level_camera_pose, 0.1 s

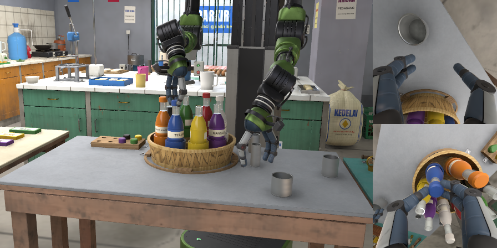R -31 222 1292, -3 100 2, -44 -3 90, 19, tips 0 -18 143, 12 18 146, -12 18 146. L 209 352 1076, 0 100 0, -84 0 -54, 76, tips 0 47 146, 12 -46 147, -12 -46 147. Base. Camera 1210, 0 23 97, 100 -1 0
R492555573497600502456497590019t500500500i500500500m500500500 L552588519500600500416500446076t500500500i500500500m500500500 B500500500

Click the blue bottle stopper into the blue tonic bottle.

R492556573497600503456496590004t500527487i500475490m500476490 Li500500499m500499500
